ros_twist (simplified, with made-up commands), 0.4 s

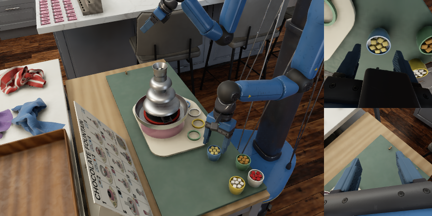R 503 -332 333, 58 -42 -70, -58 -81 0, 68. L 444 250 86, 18 10 -98, -50 87 0, 66. Base. Camera 845 814 835, -25 -72 -64, -93 36 -3

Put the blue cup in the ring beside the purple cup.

right_twist: {linear: {x: 0.000, y: 0.000, z: 0.000}, angular: {x: 0.00, y: 0.00, z: 0.00}}
right_gripper: {position: 0.068}
left_twist: {linear: {x: -0.003, y: 0.000, z: -0.084}, angular: {x: 0.00, y: -0.02, z: 0.02}}
left_gripper: {position: 0.026}
cmd_vel: {linear: {x: 0.000, y: 0.000}, angular: {z: 0.000}}
